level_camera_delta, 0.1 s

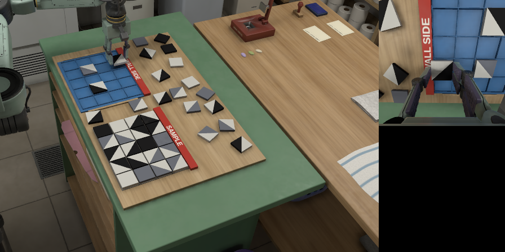R -175 1023 1361, 0 100 0, -89 0 -45, 47. Base. Camera 1081, 5 70 71, 100 -8 0

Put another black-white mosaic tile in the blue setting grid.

R495502499500501500495 B500500500
